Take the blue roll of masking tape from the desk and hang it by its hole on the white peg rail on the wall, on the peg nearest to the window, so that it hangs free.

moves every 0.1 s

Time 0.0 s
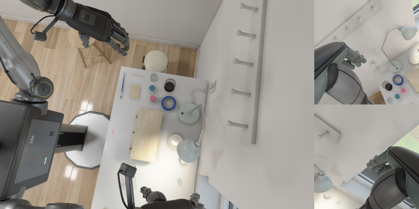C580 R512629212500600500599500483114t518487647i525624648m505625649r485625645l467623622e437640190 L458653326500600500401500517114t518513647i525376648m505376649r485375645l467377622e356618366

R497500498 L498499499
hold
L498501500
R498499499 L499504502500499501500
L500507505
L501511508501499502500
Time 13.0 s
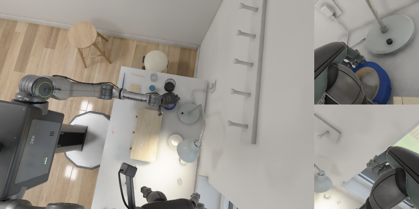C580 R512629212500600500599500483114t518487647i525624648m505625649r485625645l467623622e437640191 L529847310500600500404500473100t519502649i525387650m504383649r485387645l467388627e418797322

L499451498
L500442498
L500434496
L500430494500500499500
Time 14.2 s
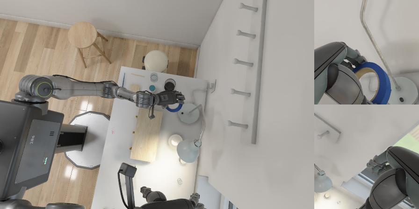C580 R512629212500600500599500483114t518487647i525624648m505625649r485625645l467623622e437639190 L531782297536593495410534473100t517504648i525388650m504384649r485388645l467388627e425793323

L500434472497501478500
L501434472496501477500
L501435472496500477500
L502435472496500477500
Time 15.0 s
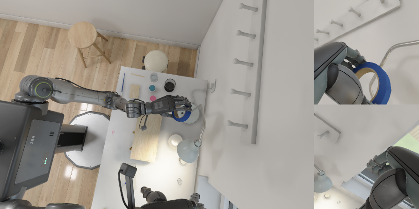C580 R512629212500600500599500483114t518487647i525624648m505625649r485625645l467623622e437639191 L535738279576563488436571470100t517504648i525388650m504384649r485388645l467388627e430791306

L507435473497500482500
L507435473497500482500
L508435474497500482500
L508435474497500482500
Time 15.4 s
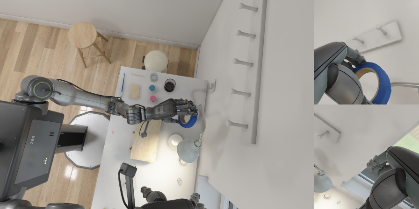C580 R512629212500600500599500483114t518487647i525624648m505625649r485625645l467623622e437639191 L539716271588546486452581467100t517504648i525388650m504384649r485388644l467388627e437785296

L509435474497500482500t501455498r501508501
L509436474497501482500
L509438475498501483500
L509442477498500484500
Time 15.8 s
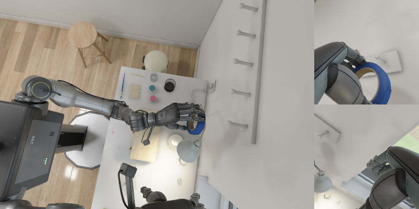C580 R512629212500600500599500483114t518487647i525624648m505625649r485625645l467623622e437639191 L543695262595528484468588465100t517504648i525388650m504384649r485388645l467388627e445777288

L507448480498500486500
L506456482498500488500
L504465486498501490500
L503474490499501492500
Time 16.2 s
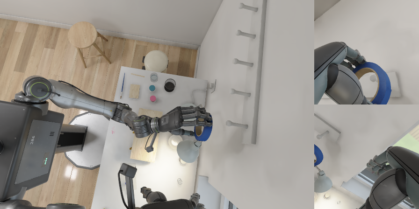C580 R512629212500600500599500483114t518487647i525624648m505625649r485625645l467623622e437640191 L546680257598515484480591463100t517504648i525388650m504384649r485388645l467388627e451770283

L501484494499500495500
hold
hold
hold
Lt502455499i498526500m502515500r501507500
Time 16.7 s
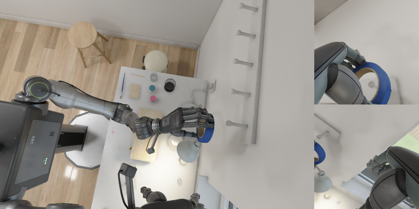C580 R512629212500600500599500483114t518487647i525624648m505625649r485625645l467623622e437640191 L546677256598512484483591463100t517504648i525388650m504384649r485388645l467388627e452768282

hold
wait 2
L497499499
hold
hold
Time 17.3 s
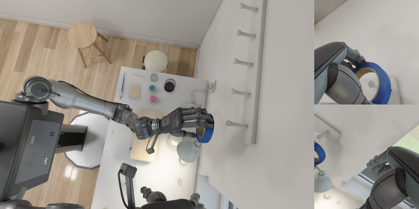C580 R512629212500600500599500483114t518487647i525624648m505625649r485625645l467623622e437639191 L546677256598512484483591463100t518504648i525388650m505384649r485388645l467388627e452768282

hold
hold
L504497502
L511496505
L519494508
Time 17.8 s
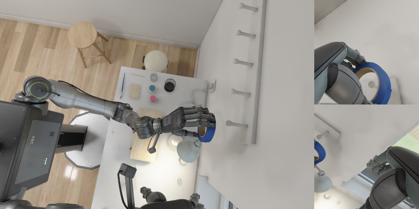C580 R512629212500600500599500483114t518487647i525624648m505625649r485625645l467623622e437639191 L548677257598512484483591463100t518504648i525388650m505384649r485388645l467388627e453767283

L523493509
L528493510
L530492509
L533494506
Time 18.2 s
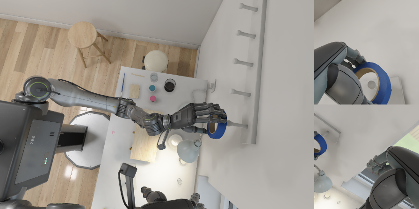C580 R512629212500600500599500483114t518487647i525624648m505625649r485625645l467623622e437640191 L559675260598512484483591463100t518504648i525388650m505384649r485388645l467388627e457762289

L534496503
L534499498
L533501496
L529504494
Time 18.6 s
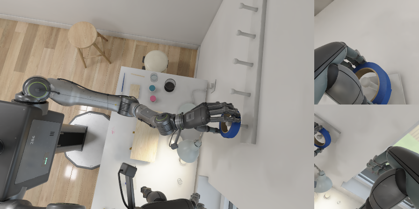C580 R512629212500600500599500483114t518487647i525624648m505625649r485625645l467623622e437640191 L571675260598512484483591463100t518504648i525388650m505384649r485388645l467388627e462756291

L524508494
L515511495
L506514497
L500513499
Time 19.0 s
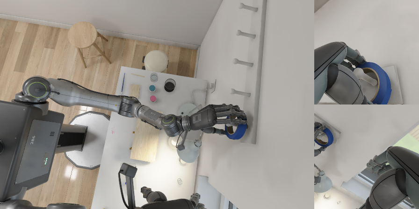C580 R512629212500600500599500483114t518487647i525624648m505625649r485625645l467623622e437640191 L576679259598512484483591463100t518504648i525388650m505384649r485388645l467388627e463754290

L498511500
hold
hold
hold
hold
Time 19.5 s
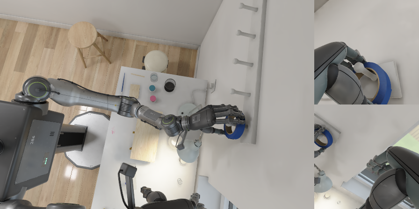C580 R512629212500600500599500483114t518487647i525624648m505625649r485625645l467623622e437640191 L576682259598512484483591463100t518504648i525388650m505384649r485388645l467388627e462756290

Lt500478502i499513501m501508500r500504500
Lt499500500i500501500m500501500r500500501
L498498499t500501500i500499500m500499500r500499500l500499500
Li500499500m500499500r500499500
Li500499500m500499500r500499500l500499499
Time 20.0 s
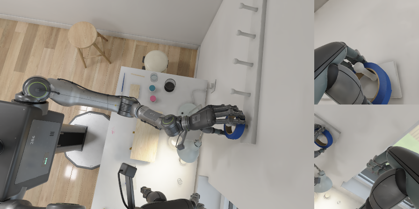C580 R512629212500600500599500483114t518487647i525624648m505625649r485625645l467623622e437640191 L576682259598512484483591463105t518508648i525387650m505383649r485387645l467387627e462756290

Lt500499501i500499500m500499500r500498500l500498499
Lt500503500i500495500m500495500r500495500l500495498
Lt500507498i500492499m500492499r500490500l500493497
Lt500508498i500490498m500492499r500488499l500494497
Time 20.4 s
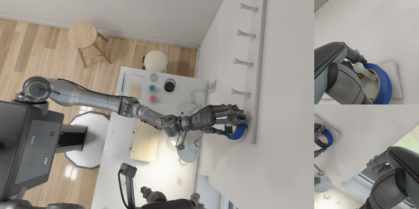C580 R512629212500600500599500483114t518487647i525624648m505625649r485625645l467623622e437640191 L576682259598512484483591463114t518513647i525379649m505376649r485378645l467380624e462756290

Lt500504498l500495497
Lt500501500l500495497
hold
L494499500t500502499i500498499m500499499r500498499
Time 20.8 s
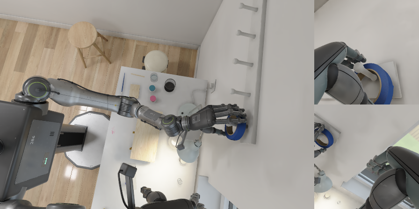C580 R512629212500600500599500483114t518487647i525624648m505625649r485625645l467623622e437640191 L576682259598512484483591463114t518515646i525374648m505373648r485373644l467376622e462756290

L487499501t500505497i500495497m500495497r500495497l499493496
L476499503t500500499i500499499m500499499r500499499l499497498
L466498505t500502499i500497498m500497498r500497498l500496497
L456498507t500499500i500500501m500501500r500501500l500501500
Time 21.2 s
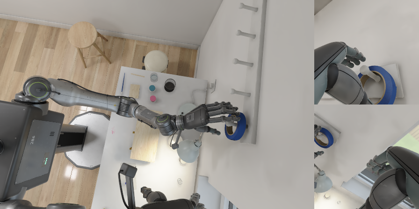C580 R512629212500600500599500483114t518487647i525624648m505625649r485625645l467623622e437639191 L569682260598512484483591463114t518518645i525371645m505370646r485369642l467372619e459759290

L448498508t500504497i500496498m500497498r500497498l500497498
L446499508t500500499i500501500m500500501r500501500l500500501
L448499507t500503498i500495497m500497498r500497498l500497498
L456499506t500503498i500490494m500497498r500497498l500498498
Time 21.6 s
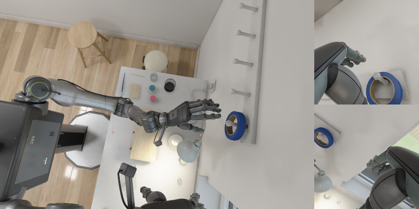C580 R512629212500600500599500483114t518487647i525624648m505625649r485625645l467623622e437639191 L552682263598512484483591462114t518520643i525371647m504368645r485367640l467371619e453768291

L464499505
L475499503l500496497
hold
hold
